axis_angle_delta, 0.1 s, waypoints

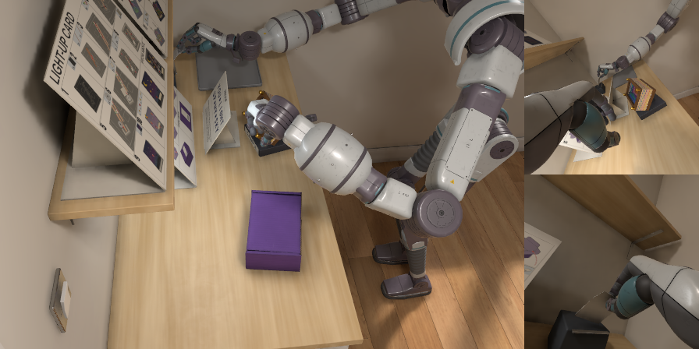R 914 -393 957, 85 -7 -52, 49 -25 84, 0, tips 22 51 152, 25 68 154, 9 56 79. L 661 217 1038, 6 -20 -98, -29 93 -21, 26, tips 21 -35 153, 30 -81 155, 6 -81 154. Base. Camera 746 1396 2063, -5 -70 -71, -100 7 1

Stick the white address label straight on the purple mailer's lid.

right position: -5.2 3.5 7.1; rotation: 0.33 0.59 -0.74 0.2; thumb: 0.0 0.1 -0.1; index: 0.0 -0.1 0.0; middle: 0.0 -0.1 0.3
left position: 0.0 0.0 0.0; rotation: 0.80 0.60 0.01 0.5; gripper: 2.6; thumb: 0.0 0.0 0.0; index: 0.0 0.1 0.0; middle: 0.0 0.0 0.0
base: 0.0 0.1 0.0
